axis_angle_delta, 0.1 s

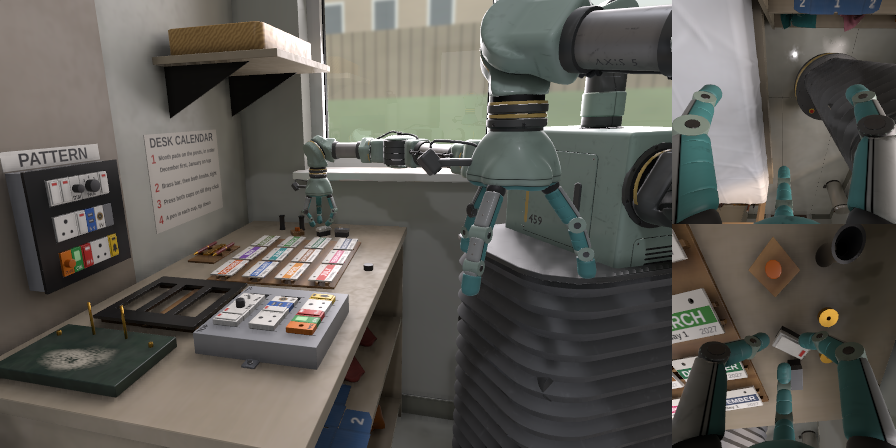R 364 -756 52, 0 0 -100, -94 -34 0, 39, tips 0 -28 147, 24 14 147, -24 14 147. L 360 220 228, 0 0 -100, 0 -100 0, 142, tips 0 82 147, 71 -41 147, -71 -41 147. Base. Camera 666 627 398, -24 -94 -24, -97 26 -3

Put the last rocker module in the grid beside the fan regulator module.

right position: 0.0 0.1 -1.5; rotation: 0.19 0.32 -0.93 0.8; gripper: 4.0; thumb: 0.0 0.0 0.0; index: 0.1 0.0 0.0; middle: 0.0 0.0 0.0
left position: 0.0 0.0 0.0
base: 0.0 0.0 0.0
